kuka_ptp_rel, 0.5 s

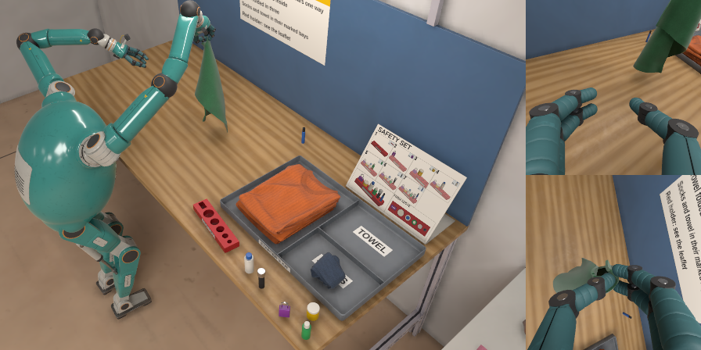R joints 139 39 -59 39 -84 91 -143, 647 -44 516, 48 41 -78, 87 -10 48, 0, tips 0 -6 143, 12 6 145, -12 6 144. L joints 87 119 -53 128 -64 35 -85, 483 281 309, 67 -46 -58, -52 -85 7, 41, tips 0 30 145, 12 -29 147, -12 -28 147. Torso joints 429. Base. Camera -298 -1716 1488, 44 59 -68, 80 -60 -1

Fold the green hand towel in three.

R: PTP_REL {A1 -0.54, A2 0.04, A3 0.92, A4 -0.82, A5 0.93, A6 0.50, A7 -11.57}
L: PTP_REL {A1 0.01, A2 0.03, A3 -0.04, A4 -0.01, A5 0.07, A6 -0.03, A7 -0.09}
L: GRIP(41.0)
